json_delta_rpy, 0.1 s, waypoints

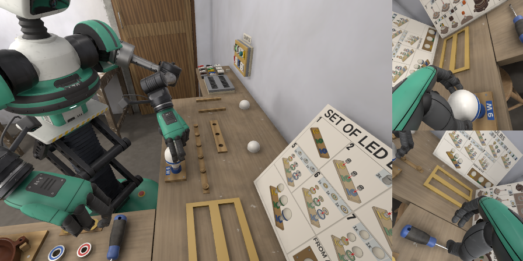R 506 -276 955, 1 0 -100, 89 45 1, 32, tips 15 23 124, 24 71 125, 6 70 125, -10 40 66, -22 39 59. L 511 1 894, 3 1 -100, -83 55 -2, 55, tips 14 -5 124, 24 -75 126, 6 -75 125, -10 -42 56, -22 -42 51. Base. Camera 797 -351 1297, -40 71 -58, 89 46 -6

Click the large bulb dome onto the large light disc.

{"right": {"position": {"x": 0.3, "y": 0.9, "z": 0.5}, "rotation": {"roll": -0.3, "pitch": 0.9, "yaw": -0.3}, "thumb": {"thumb_x": 0.1, "thumb_y": -0.2, "thumb_z": 0.0}, "index": {"index_x": 0.0, "index_y": 0.1, "index_z": -0.5}, "middle": {"middle_x": 0.0, "middle_y": -0.1, "middle_z": 0.0}, "little": {"little_x": 0.4, "little_y": -0.9, "little_z": -0.8}}, "left": {"position": {"x": 0.6, "y": 0.2, "z": -0.9}, "rotation": {"roll": -0.1, "pitch": 0.4, "yaw": 0.2}, "grip": 0.81, "thumb": {"thumb_x": 0.9, "thumb_y": 5.6, "thumb_z": 0.0}, "index": {"index_x": -1.0, "index_y": -17.3, "index_z": -0.9}, "middle": {"middle_x": 0.0, "middle_y": -16.2, "middle_z": 0.0}, "ring": {"ring_x": 0.0, "ring_y": 2.0, "ring_z": 4.7}, "little": {"little_x": 1.0, "little_y": 2.6, "little_z": 4.6}}, "base": {"forward": -0.1, "left": 0.3, "turn_left": 0.0}}
